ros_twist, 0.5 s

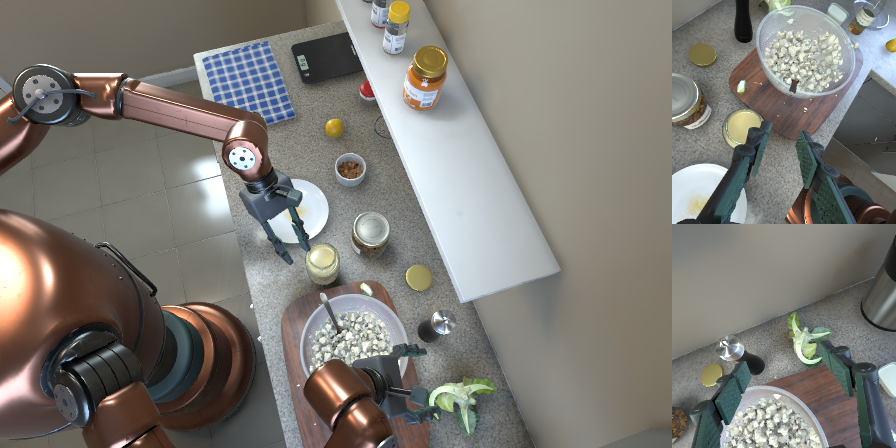R 278 -731 277, 37 -52 -77, -81 -59 1, 92. L 401 -373 242, -27 -47 -84, -92 37 9, 36. Camera 177 -589 1156, 32 17 -93, 47 -88 1

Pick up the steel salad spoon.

right_twist: {linear: {x: -0.090, y: -0.122, z: 0.009}, angular: {x: 0.02, y: -0.03, z: -0.45}}
right_gripper: {position: 0.092}
left_twist: {linear: {x: -0.055, y: -0.112, z: -0.050}, angular: {x: -0.04, y: -0.13, z: -0.34}}
left_gripper: {position: 0.036}
